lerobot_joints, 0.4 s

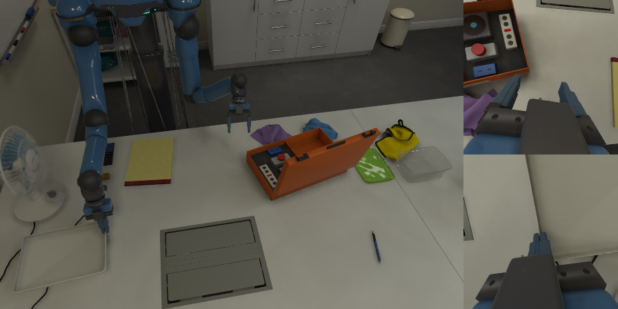R joints -2 42 54 -1 -77 -4, 742 -193 72, 33 0 -95, 10 -99 3, 2. L joints 51 -7 137 32 -107 -44, 373 398 161, 58 -9 -81, -16 -99 0, 80. Torso joints 618. Base. Camera 1441 193 1182, -67 11 -74, 16 99 0
{"right_j1.pos": -2.1, "right_j2.pos": 41.7, "right_j3.pos": 54.4, "right_j4.pos": -0.5, "right_j5.pos": -77.1, "right_j6.pos": -3.6, "right_grip.pos": 2, "left_j1.pos": 51.2, "left_j2.pos": -7.1, "left_j3.pos": 136.8, "left_j4.pos": 32.3, "left_j5.pos": -106.9, "left_j6.pos": -44.5, "left_grip.pos": 85, "t1.pos": 617.8, "forward.pos": 0.0, "left.pos": 0.0, "turn_left.pos": 0.0}

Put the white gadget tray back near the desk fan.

{"right_j1.pos": 4.5, "right_j2.pos": 43.4, "right_j3.pos": 51.3, "right_j4.pos": 1.2, "right_j5.pos": -75.3, "right_j6.pos": -10.6, "right_grip.pos": 0, "left_j1.pos": 51.2, "left_j2.pos": -7.1, "left_j3.pos": 136.8, "left_j4.pos": 32.3, "left_j5.pos": -106.9, "left_j6.pos": -44.5, "left_grip.pos": 85, "t1.pos": 617.9, "forward.pos": 0.0, "left.pos": -0.2, "turn_left.pos": 0.0}
